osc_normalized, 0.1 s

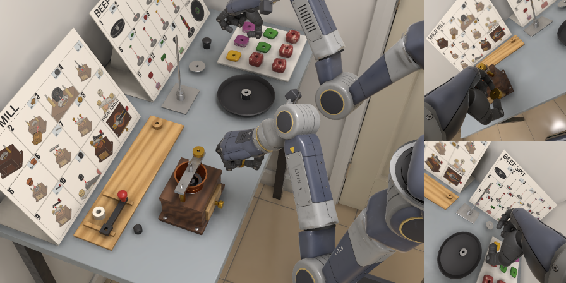R 552 -298 212, 0 0 -100, 100 0 0, 22, tips 16 21 106, 17 73 108, 6 44 74, -10 40 66, -21 39 59. L 432 22 124, 0 0 -100, -100 -5 0, 12, tips 17 -28 107, 17 -64 108, 6 -45 62, -10 -43 56, -22 -42 51. Base. Camera 193 744 1127, 25 -59 -77, -93 -38 -1

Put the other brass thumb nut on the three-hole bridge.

[0.000, 0.000, 0.000, 0.000, 0.000, 0.000, 0.53, 0.000, 0.000, 0.000, 0.000, 0.000, 0.000, 0.000, 0.000, 0.000, 0.000, 0.000, 0.000, 0.000, 0.000, 0.000, 0.050, 0.116, 0.063, 0.003, -0.002, 0.085, 1.00, 0.000, 0.000, 0.000, 0.000, 0.000, 0.000, 0.000, 0.000, 0.000, 0.000, 0.000, 0.000, 0.000, 0.000, 0.000, 0.000, 0.000, 0.000]
